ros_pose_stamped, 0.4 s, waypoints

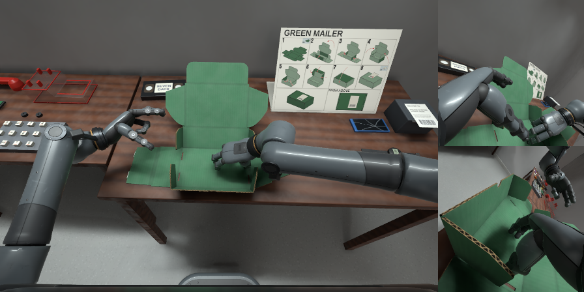R 485 -41 20, 22 2 -97, 5 100 3, 75, tips 16 -1 123, 28 91 124, 6 91 125, -13 40 67. L 531 188 155, -9 -97 -24, -98 13 -14, 96, tips 17 13 122, 29 -102 125, 6 -107 124, -13 -41 67. Base. Head 0 54. Camera 121 1 637, 58 0 -81, 0 -100 0
right_pose: {position: {x: 0.4853, y: -0.0413, z: 0.0196}, orientation: {x: 0.027, y: 0.993, z: 0.013, w: 0.111}}
right_gripper: {position: 0.0751}
right_thumb: {thumb_x: 0.0163, thumb_y: -0.0007, thumb_z: 0.1234}
right_index: {index_x: 0.0276, index_y: 0.0909, index_z: 0.1243}
right_middle: {middle_x: 0.0056, middle_y: 0.0909, middle_z: 0.1250}
right_ring: {ring_x: -0.0131, ring_y: 0.0401, ring_z: 0.0668}
left_pose: {position: {x: 0.5309, y: 0.1877, z: 0.1549}, orientation: {x: 0.488, y: -0.619, z: 0.445, w: 0.425}}
left_gripper: {position: 0.0960}
left_thumb: {thumb_x: 0.0168, thumb_y: 0.0131, thumb_z: 0.1218}
left_index: {index_x: 0.0286, index_y: -0.1019, index_z: 0.1248}
left_middle: {middle_x: 0.0056, middle_y: -0.1073, middle_z: 0.1244}
left_ring: {ring_x: -0.0131, ring_y: -0.0406, ring_z: 0.0669}
base: {forward: 0.0000, left: 0.0000, turn_left: 0.000}
head: {pan: 0.001, tilt: 0.949}

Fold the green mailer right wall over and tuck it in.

right_pose: {position: {x: 0.4823, y: -0.0385, z: 0.0214}, orientation: {x: 0.031, y: 0.994, z: 0.017, w: 0.107}}
right_gripper: {position: 0.0817}
right_thumb: {thumb_x: 0.0203, thumb_y: -0.0057, thumb_z: 0.1223}
right_index: {index_x: 0.0276, index_y: 0.0930, index_z: 0.1243}
right_middle: {middle_x: 0.0056, middle_y: 0.0910, middle_z: 0.1250}
right_ring: {ring_x: -0.0133, ring_y: 0.0401, ring_z: 0.0669}
left_pose: {position: {x: 0.5435, y: 0.1667, z: 0.1416}, orientation: {x: 0.511, y: -0.580, z: 0.441, w: 0.457}}
left_thumb: {thumb_x: 0.0170, thumb_y: 0.0131, thumb_z: 0.1218}
left_index: {index_x: 0.0288, index_y: -0.1066, index_z: 0.1231}
left_middle: {middle_x: 0.0056, middle_y: -0.1073, middle_z: 0.1241}
left_ring: {ring_x: -0.0131, ring_y: -0.0407, ring_z: 0.0669}
head: {pan: -0.001, tilt: 0.950}
